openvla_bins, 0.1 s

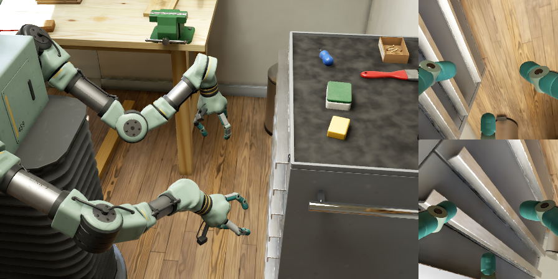R 86 238 1482, 65 39 65, -41 -54 74, 74, tips 0 -45 147, 39 22 147, -39 23 147. L 30 -32 1688, 19 78 60, -98 20 5, 74, tips 0 45 147, 39 -23 147, -39 -23 147. Camera 1774, -1 -78 -63

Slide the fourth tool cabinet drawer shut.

done
